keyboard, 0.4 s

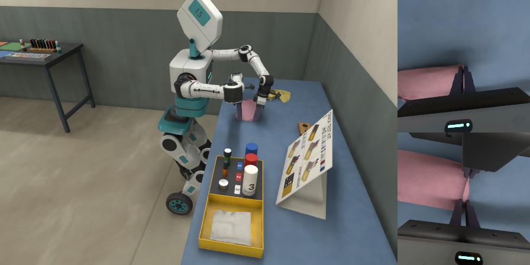R 243 873 1422, 14 99 -3, -22 1 -98, 11. L 331 873 1400, -15 99 3, -22 0 -98, 5. Base. Camera 888, -1 57 82, 100 1 0

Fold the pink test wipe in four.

R> d3 r20 w13 x5 L> d4 r20 w13 x1
